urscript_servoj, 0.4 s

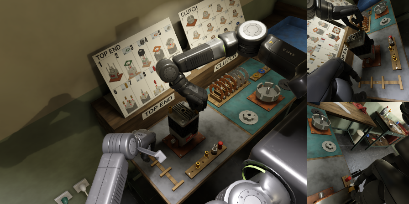R joints 99 5 -103 76 121 -112 -148, 387 -34 1081, 0 0 -100, -77 -64 0, 1, tips 15 36 124, 16 59 126, 6 44 73, -10 41 64, -21 39 58. L joints 104 81 -102 129 102 -54 -16, 339 238 1091, 0 0 -100, -50 87 0, 13, tips 15 -27 124, 15 -67 126, 7 -43 74, -10 -40 66, -21 -39 60. Torso joints 393. Base. Camera -42 435 1787, 58 -37 -72, -62 -78 -10
servoj([1.7359, 0.0824, -1.8011, 1.3349, 2.1142, -1.9604, -2.5760]) # right
rq_move(254) # right
set_thumb([0.015, 0.036, 0.124]) # right
set_index([0.016, 0.059, 0.126]) # right
set_middle([0.006, 0.044, 0.073]) # right
set_ring([-0.010, 0.041, 0.064]) # right
set_little([-0.021, 0.039, 0.058]) # right
servoj([1.8159, 1.4105, -1.7852, 2.2444, 1.7841, -0.9423, -0.2722]) # left
rq_move(222) # left
set_thumb([0.015, -0.027, 0.124]) # left
set_index([0.015, -0.067, 0.126]) # left
set_middle([0.007, -0.043, 0.074]) # left
set_ring([-0.010, -0.040, 0.066]) # left
set_little([-0.021, -0.039, 0.060]) # left
set_torso([0.393])
set_base([0.000, 0.000, 0.0000])

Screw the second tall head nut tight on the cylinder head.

servoj([1.7232, 0.2176, -1.7977, 1.3268, 2.3218, -1.7370, -2.0651]) # right
set_thumb([0.017, 0.053, 0.118]) # right
set_index([0.020, 0.038, 0.118]) # right
set_middle([0.006, 0.044, 0.069]) # right
set_ring([-0.010, 0.041, 0.060]) # right
set_little([-0.021, 0.040, 0.054]) # right
servoj([1.8164, 1.4092, -1.7850, 2.2445, 1.7835, -0.9424, -0.2707]) # left
set_thumb([0.015, -0.028, 0.124]) # left
set_index([0.015, -0.066, 0.126]) # left
set_middle([0.007, -0.043, 0.075]) # left
set_base([0.000, 0.000, -0.0001])
